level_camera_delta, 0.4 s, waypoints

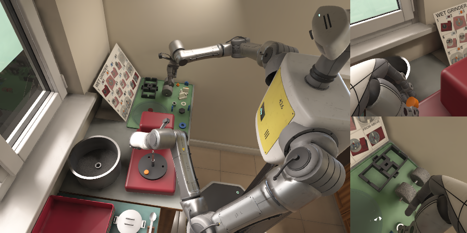R 40 922 1059, -3 87 -50, -3 50 87, 11, tips 15 32 135, 17 69 136, 7 47 80, -11 43 71. L -75 880 588, 11 94 34, 98 -4 -21, 14, tips 16 -35 135, 25 -66 135, 7 -65 135, -11 -61 131. Base. Camera 1101, 6 76 65, 100 -8 0

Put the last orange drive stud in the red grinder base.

R553580638550495499501t501500500i501500500m500500500r500500500 L521569507452513517486t500486496i499510497m500502499r500499500 B500500500
